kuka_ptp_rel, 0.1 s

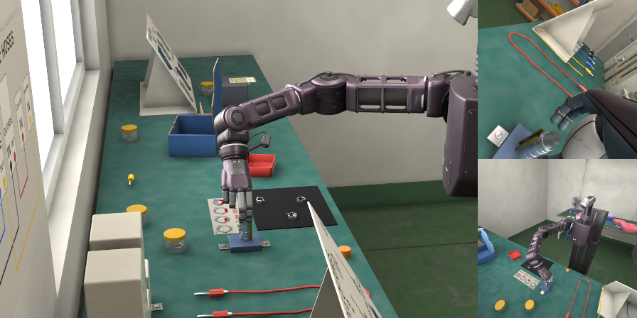R joints 89 10 -96 54 127 -68 -69, 552 62 86, 0 0 -100, -25 97 0, 40, tips 13 13 105, 20 66 105, 5 65 105, -8 34 54, -18 34 48. Torso joints 562. Base. Camera 332 1583 819, 14 -92 -37, -99 -14 -2

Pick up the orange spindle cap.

PTP_REL {A1 0.42, A2 -0.05, A3 0.19, A4 0.00, A5 0.08, A6 -0.36, A7 0.30}
GRIP(39.4)
SET_little({little_x -0.1, little_y -1.0, little_z 1.5})
